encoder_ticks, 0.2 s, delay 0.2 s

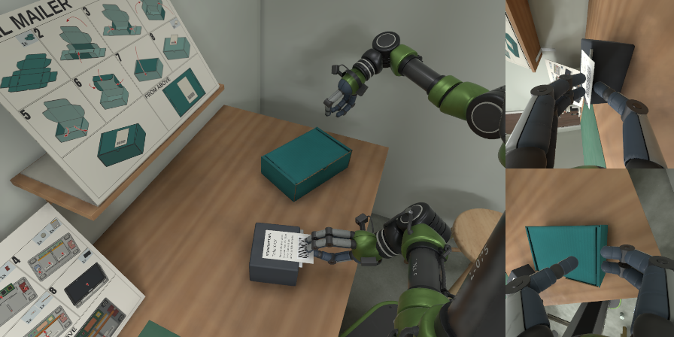R joints 7 20 77 63 -96 81, 616 -135 142, 18 38 -91, 11 -93 -36, 29, tips 0 -24 130, 12 22 131, -12 22 131. L joints -59 -25 102 -36 -90 110, 326 196 77, 67 72 -21, -15 -15 -98, 11, tips 0 15 146, 12 -14 147, -12 -13 147. Torso joints 667. Camera 62 541 740, 59 -41 -70, -58 -82 -1
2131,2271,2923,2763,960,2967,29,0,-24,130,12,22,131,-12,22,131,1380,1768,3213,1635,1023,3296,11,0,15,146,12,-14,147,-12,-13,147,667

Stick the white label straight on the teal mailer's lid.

2131,2271,2923,2763,960,2967,30,0,-25,130,12,23,131,-12,23,131,1379,1767,3215,1635,1022,3296,0,0,5,146,12,-5,147,-12,-5,147,667
